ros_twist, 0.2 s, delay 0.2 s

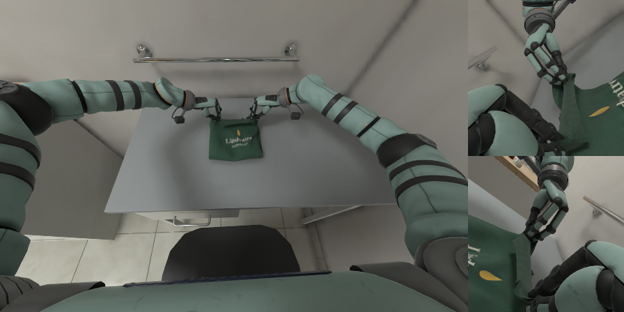R 571 -108 288, -1 35 -94, 35 88 33, 0, tips 13 32 106, 18 42 106, 4 41 107. L 571 33 288, -1 -35 -94, -36 87 -33, 0, tips 13 -31 105, 18 -43 106, 2 -40 106. Base. Head -3 52. Camera 139 -4 732, 50 -3 -86, -5 -100 1

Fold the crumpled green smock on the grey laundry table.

right_twist: {linear: {x: 0.029, y: -0.002, z: -0.043}, angular: {x: 0.00, y: 0.41, z: 0.01}}
right_gripper: {position: 0.000}
right_thumb: {thumb_x: 0.000, thumb_y: 0.000, thumb_z: 0.000}
right_index: {index_x: 0.000, index_y: 0.000, index_z: 0.000}
right_middle: {middle_x: 0.000, middle_y: 0.000, middle_z: 0.000}
left_twist: {linear: {x: 0.033, y: 0.005, z: -0.046}, angular: {x: 0.01, y: 0.41, z: 0.03}}
left_gripper: {position: 0.000}
left_thumb: {thumb_x: 0.000, thumb_y: 0.000, thumb_z: 0.000}
left_index: {index_x: 0.000, index_y: 0.000, index_z: 0.000}
left_middle: {middle_x: 0.000, middle_y: 0.000, middle_z: 0.000}
cmd_vel: {linear: {x: 0.000, y: 0.000}, angular: {z: 0.00}}
head: {pan: 0.00, tilt: 0.00}
